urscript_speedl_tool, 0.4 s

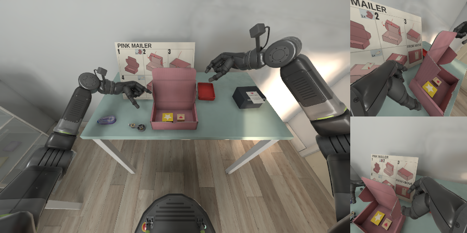R 143 263 440, -67 74 -2, -11 -8 99, 26, tips 15 19 124, 15 75 125, 7 43 74, -10 41 65, -21 39 59. L -154 388 435, 72 64 -28, -37 1 -93, 70, tips 15 12 123, 15 -101 125, 6 -44 74, -10 -41 66, -21 -39 60. Base. Head 0 42. Camera 1270, 0 77 63, 100 0 0

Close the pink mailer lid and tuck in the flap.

speedl(in_tool([0.207, 0.034, 0.028, -0.40, -0.98, 0.03]), a=5) # right
rq_move(188) # right
set_thumb([0.000, 0.000, 0.000]) # right
set_index([0.000, 0.000, 0.000]) # right
set_middle([0.000, 0.000, 0.000]) # right
set_ring([0.000, 0.000, 0.000]) # right
set_little([0.000, 0.000, 0.000]) # right
speedl(in_tool([-0.028, 0.012, 0.028, -0.14, -0.18, 0.10]), a=5) # left
rq_move(69) # left
set_thumb([0.000, 0.000, 0.000]) # left
set_index([0.000, 0.000, 0.000]) # left
set_middle([0.000, 0.000, 0.000]) # left
set_ring([0.000, 0.000, 0.000]) # left
set_little([0.000, 0.000, 0.000]) # left
set_base([0.000, 0.000, 0.000])
set_head([0.00, 0.00])
